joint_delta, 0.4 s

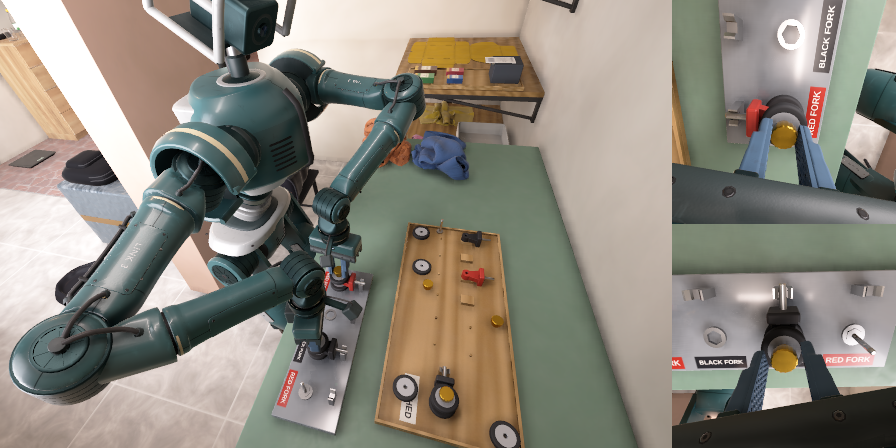R joints 56 85 -81 140 -111 77 -138, 264 -303 81, 0 0 -100, 26 -96 0, 35. L joints 95 -14 -112 101 -90 67 -161, 253 -124 79, 0 0 -100, -100 9 0, 25. Torso joints 415. Base. Camera 451 -583 703, -28 67 -68, 94 32 -7

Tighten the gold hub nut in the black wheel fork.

R488500512500501501741476 L499500500500499501631488
